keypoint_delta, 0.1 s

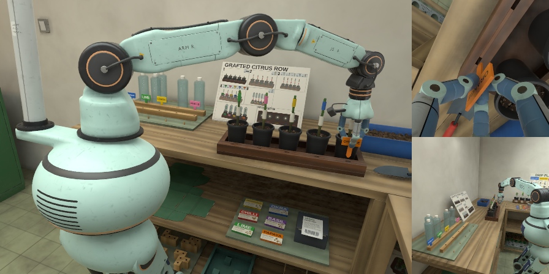R 479 365 844, 7 100 1, 30 -3 95, 0, tips 0 -10 146, 5 4 145, -5 5 146. Base. Camera 474, 1 39 92, 100 -2 0

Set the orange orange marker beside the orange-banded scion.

R501508499496500484506500514t500520488i479486482m521486482 B500500500
